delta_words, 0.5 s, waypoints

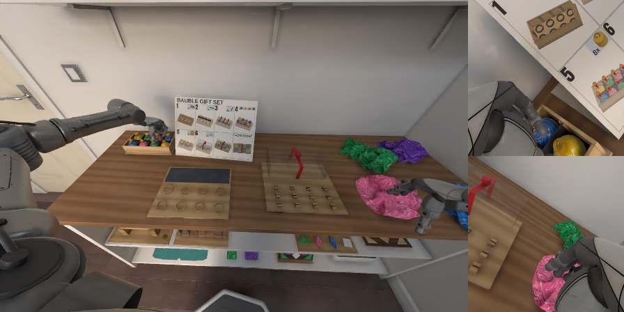R 491 414 230, 0 100 0, 24 0 97, 104, tips 9 -10 133, 25 112 135, 6 113 135, -11 113 131. L -390 488 681, 0 100 0, -42 0 -91, 14, tips 16 -29 122, 18 -72 124, 7 -47 79, -11 -44 71. Base. Head 14 42. Camera 1373, 0 67 74, 100 0 0

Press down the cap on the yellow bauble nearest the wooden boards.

R right 0 tipaway 0t500500500r500500500 L right 7 down 26 away 1 tipaway 0 close 6t501496500i501505500m500500499r500500500 B500500500
